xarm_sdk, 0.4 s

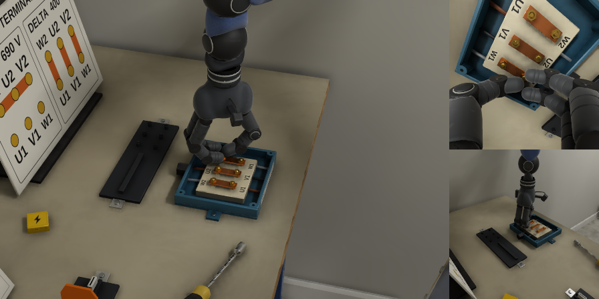R 708 -210 830, 3 -3 -100, 57 82 0, 0, tips 0 -12 159, 15 10 160, -15 7 159. Base. Camera -25 680 1718, 50 -62 -60, -77 -64 2
arm.set_servo_cartesian([708.3, -209.8, 830.3, -179.8, 2.4, 145.0])
arm.set_gripper_position(0)
arm.move_thumb(0.0, -11.8, 159.0)
arm.move_index(15.2, 10.0, 160.1)
arm.move_middle(-15.2, 7.3, 158.6)
base.move(0.0, 0.0, 0.0)

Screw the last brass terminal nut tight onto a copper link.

arm.set_servo_cartesian([703.3, -211.4, 829.7, -179.5, 2.6, 106.8])
arm.move_thumb(0.0, -8.6, 157.1)
arm.move_index(15.2, 7.2, 158.5)
arm.move_middle(-15.2, 7.3, 158.7)
base.move(-0.1, 0.2, 0.0)
